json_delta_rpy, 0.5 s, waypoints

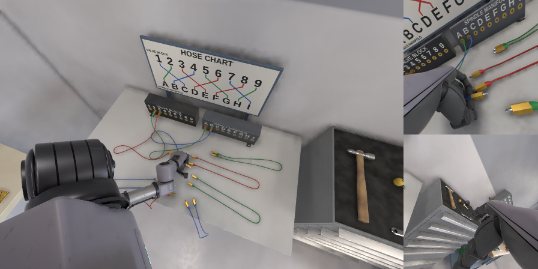R 406 -311 295, 48 -16 -86, 87 20 44, 96, tips 15 -12 123, 26 105 124, 5 106 125, -16 106 122, -40 102 103. L 247 357 -4, 9 -8 -99, -67 -74 0, 0, tips 16 -34 107, 22 -55 108, 5 -44 69, -11 -40 61, -27 -38 56. Base. Head 62 62. Camera 190 57 896, 22 41 -88, 88 -47 0

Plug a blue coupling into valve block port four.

{"right": {"position": {"x": 0.0, "y": 0.0, "z": -0.1}, "thumb": {"thumb_x": -0.1, "thumb_y": 0.1, "thumb_z": 0.0}, "index": {"index_x": 0.0, "index_y": -0.1, "index_z": 0.0}, "middle": {"middle_x": 0.0, "middle_y": -0.1, "middle_z": 0.0}, "ring": {"ring_x": 0.0, "ring_y": -0.1, "ring_z": 0.0}, "little": {"little_x": 0.0, "little_y": -0.1, "little_z": 0.1}}, "left": {"position": {"x": -1.2, "y": 6.3, "z": 29.8}, "thumb": {"thumb_x": 0.9, "thumb_y": -9.1, "thumb_z": -2.7}, "index": {"index_x": -1.0, "index_y": 9.0, "index_z": -3.3}, "middle": {"middle_x": 0.0, "middle_y": 0.0, "middle_z": -4.4}, "ring": {"ring_x": -0.1, "ring_y": -1.2, "ring_z": -4.2}, "little": {"little_x": 0.0, "little_y": -1.1, "little_z": -3.0}}}
